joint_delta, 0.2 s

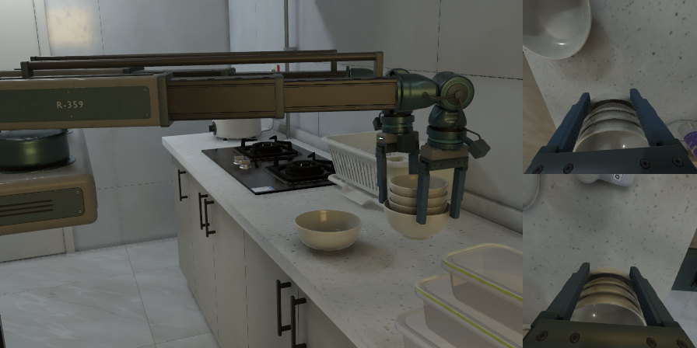R joints 19 178 178 4 -91 -108, 770 -399 147, 1 7 -100, -100 1 -1, 64. L joints -30 198 230 5 -88 -60, 770 -264 148, -1 -9 -100, 100 1 -1, 64. Torso joints 727. Camera 130 -1207 489, 32 91 -25, 94 -34 -3

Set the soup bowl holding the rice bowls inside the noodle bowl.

R489494494513495505499 L502494494511507492499
